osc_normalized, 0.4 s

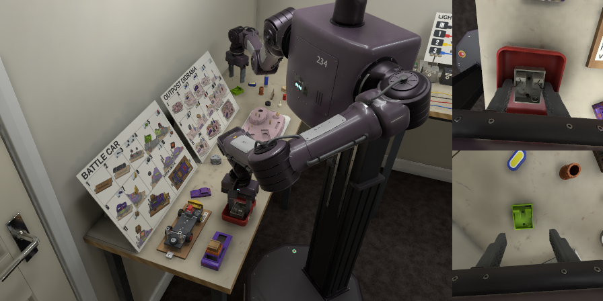R -63 -775 91, 0 0 -100, -26 96 0, 66. L 287 -82 18, 0 0 -100, 67 -75 0, 47. Base. Camera 705 670 946, -34 -70 -62, -90 44 0

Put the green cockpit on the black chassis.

[-0.012, -0.024, -0.054, -0.011, 0.008, 0.000, -0.06, 0.008, 0.010, 0.241, 0.000, 0.000, 0.000, 0.14, 0.000, 0.000, 0.000]
